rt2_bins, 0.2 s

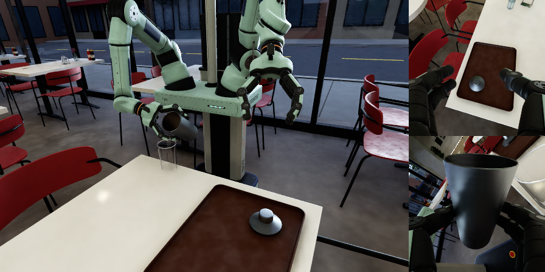R 407 72 882, -18 92 -35, 63 -17 -76, 72, tips 0 -48 176, 15 48 178, -15 47 178. L 587 494 1069, 68 21 -71, 29 -96 0, 85, tips 0 55 177, 15 -52 178, -15 -53 178. Camera 1180 653 1299, -77 -46 -44, -50 87 -4

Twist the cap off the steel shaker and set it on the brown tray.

0 131 131 130 128 154 128 159 128 128 128 128 128 128 128 128 128 128 128 128 128 128 128 113 128 128 128 128 128 128 128 128 128
